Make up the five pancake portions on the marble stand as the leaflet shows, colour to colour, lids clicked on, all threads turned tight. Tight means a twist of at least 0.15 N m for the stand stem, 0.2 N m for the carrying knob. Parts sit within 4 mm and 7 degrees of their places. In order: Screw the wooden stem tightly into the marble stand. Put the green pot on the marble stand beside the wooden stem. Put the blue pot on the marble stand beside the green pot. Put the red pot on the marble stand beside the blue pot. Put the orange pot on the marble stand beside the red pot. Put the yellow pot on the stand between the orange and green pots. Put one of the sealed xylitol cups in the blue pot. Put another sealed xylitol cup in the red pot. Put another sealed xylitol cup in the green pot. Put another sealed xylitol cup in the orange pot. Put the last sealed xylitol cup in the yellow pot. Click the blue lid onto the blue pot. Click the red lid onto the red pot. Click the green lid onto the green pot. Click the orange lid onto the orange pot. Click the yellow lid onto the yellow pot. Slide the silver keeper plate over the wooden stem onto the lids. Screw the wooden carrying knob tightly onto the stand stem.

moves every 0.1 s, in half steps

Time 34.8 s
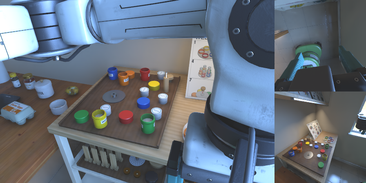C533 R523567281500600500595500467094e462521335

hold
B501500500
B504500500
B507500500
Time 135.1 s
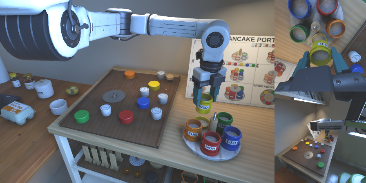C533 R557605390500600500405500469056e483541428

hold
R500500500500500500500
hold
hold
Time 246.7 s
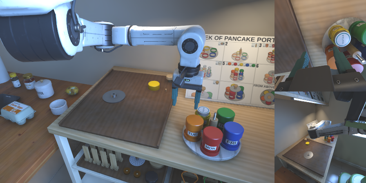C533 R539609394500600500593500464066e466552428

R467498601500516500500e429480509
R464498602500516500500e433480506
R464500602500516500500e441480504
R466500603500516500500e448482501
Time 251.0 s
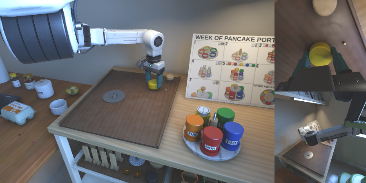C533 R517626462500600500574500433057e443551428

R523428462500506500500
R531428444500508500500
R541438429499512502500
R544454419499514502500
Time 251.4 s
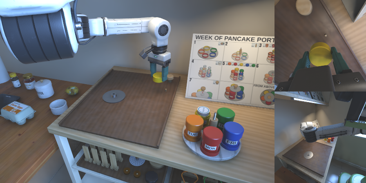C533 R522613453500600501571500430056e444544430

R548474412498514499500e529490506
R550488409498514499500
R552496410500514500500
R552500410500514500500
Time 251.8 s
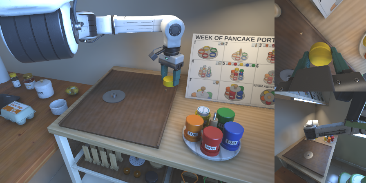C533 R533608432500600500562500422056e451543431

R550500409500514500500e556504501
R550500409498514499500e561500499
R550498409498516499500e566506495
R550500409500516500500e570506493
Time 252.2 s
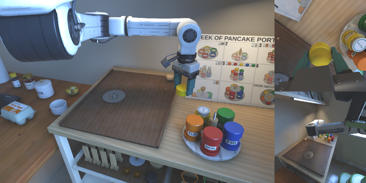C533 R543608415500600500555500416056e464544431

R549500411500514500500
R549500415500514500500
R541500429498512499500
R531502444500508500500
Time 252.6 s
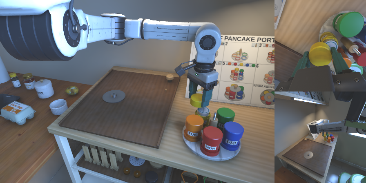C533 R554608395500600500544500410056e478546428

R519504465500504500500
R511504481
hold
hold
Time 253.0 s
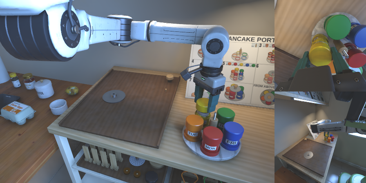C533 R557609390500600500543500410056e483547427

hold
R500510500500502500500
R500522500
R500526500
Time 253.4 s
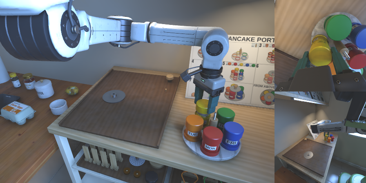C533 R557611390500600500542500409057e483548426

R500522500
R500516500e500502500
R500512500
R500506500500500500504
